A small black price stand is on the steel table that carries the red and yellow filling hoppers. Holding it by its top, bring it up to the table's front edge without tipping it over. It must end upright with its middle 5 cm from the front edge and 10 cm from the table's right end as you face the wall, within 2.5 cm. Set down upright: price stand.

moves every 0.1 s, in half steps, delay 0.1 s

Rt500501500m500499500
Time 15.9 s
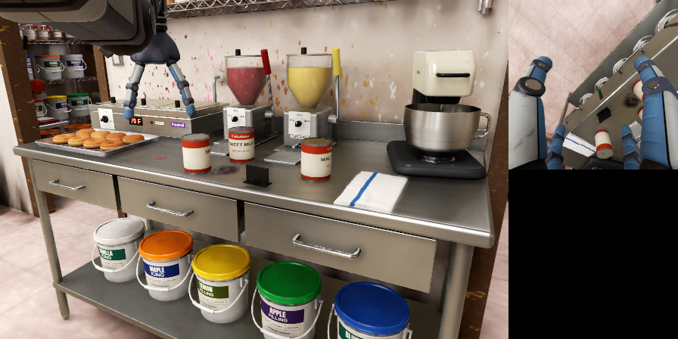C517 R450528452498600508551494586150t500414647i586500647m500586647r414500647e457491385

Rt500502500m500496501
Rt500522507m500484505
Rt500525507m500484505
Rt500525505m500484504
Rt500526503m500484503
Rt500526501m500486502
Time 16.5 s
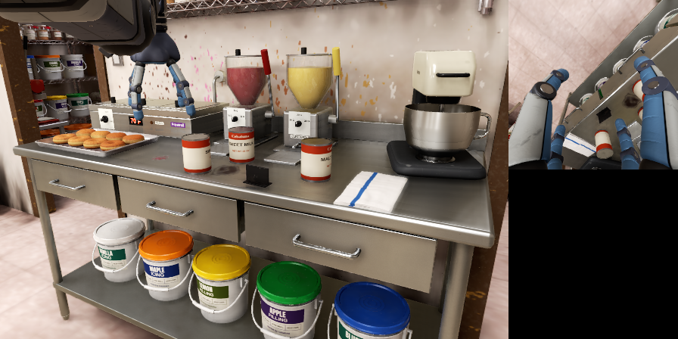C517 R450528452498600508551494586109t500442654i586500647m500567652r414500647e457491385

Rt500526499m500489501
Rt500526496m500493500
Rt500526493m500495499
Rt500526490m500496499
Rt500521489m500496499
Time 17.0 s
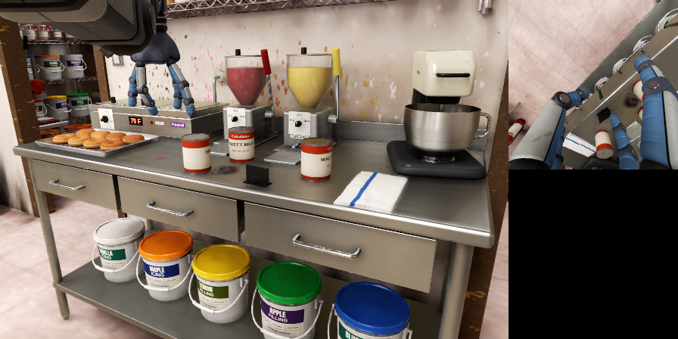C517 R450528452498600508551494586051t500485650i586500647m500553653r414500647e457491385

Rt500513492m500496499
Rm500496499
Rm500496499 B504503497
Rm500496499 B515509491
Rm500496498 B530517483
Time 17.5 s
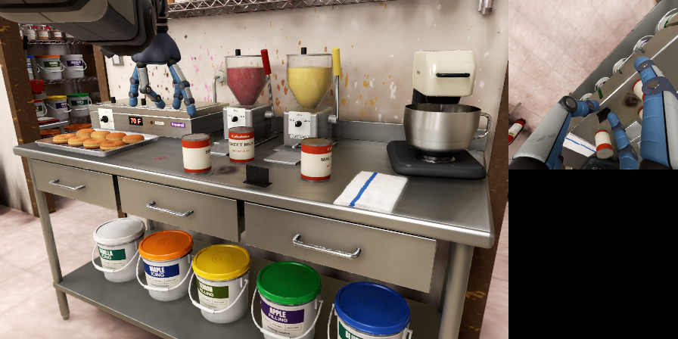C517 R451528453498600508552495586028t500502640i586500647m500547651r414500647e457491386

Rm500496498 B541522477
Rm500496498 B545525474
Rm500496498 B542523476
Rm500496498 B532518481
Rm500496498 B518510489
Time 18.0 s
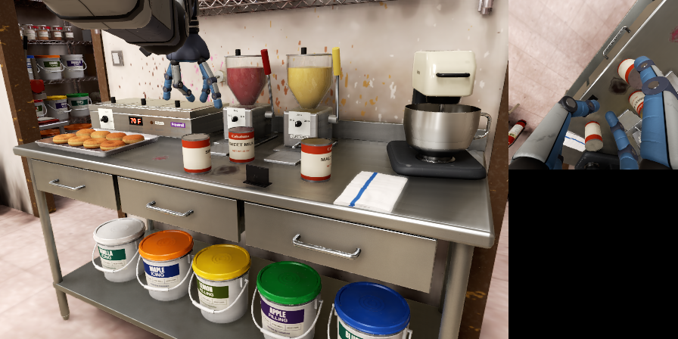C517 R464528478499600508558494581022t500502640i586500647m500540648r414500647e464491409

Rm500498499
hold
hold
hold
hold
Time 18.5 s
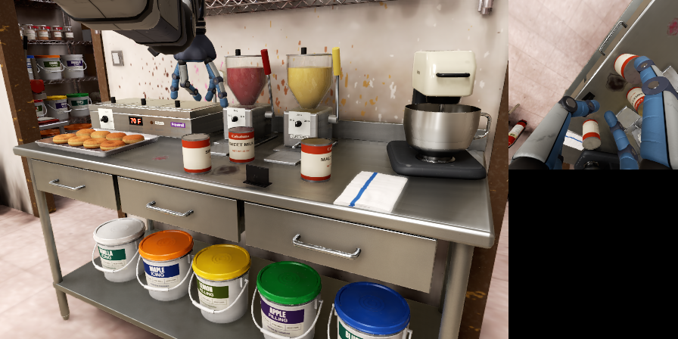C517 R466528481499600508559495580019t500502640i586500647m500538647r414500647e466491414

hold
R511514502503498498500
R523532506507496496500
R539552505511494495500
R551566505517490496500
R564578499518488495500
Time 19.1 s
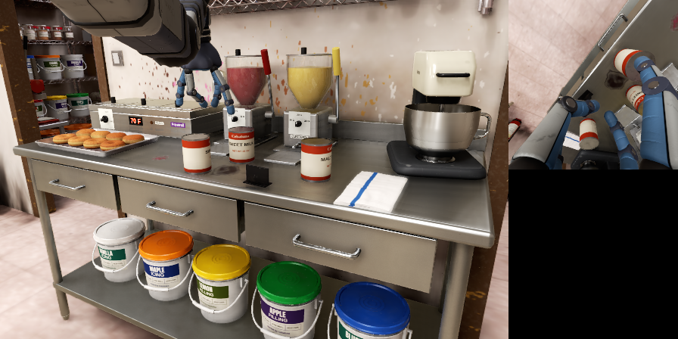C517 R471534482501599513557489581019t500502640i586500647m500538647r414500647e469498413

R569582493520488494500
R572584482521488491500
R570580471521488489500
R564568466521488489500
R554556465518490488500
